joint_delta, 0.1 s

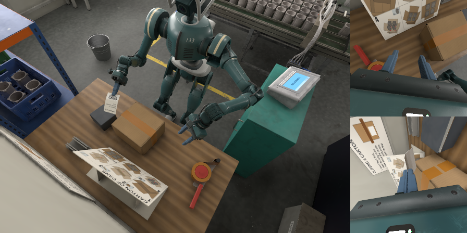R joints 13 18 -9 126 20 -66 -82, 532 -181 211, 88 27 -38, -37 -8 -92, 0. L joints 78 60 -61 88 -89 74 -14, 578 308 281, 45 -36 -82, -63 -77 0, 50. Torso joints 387. Base. Camera 943 456 1099, -46 -25 -85, -54 84 4

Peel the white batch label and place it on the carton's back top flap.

R512566503466699565404500 L500500500499500500500500 B500500500
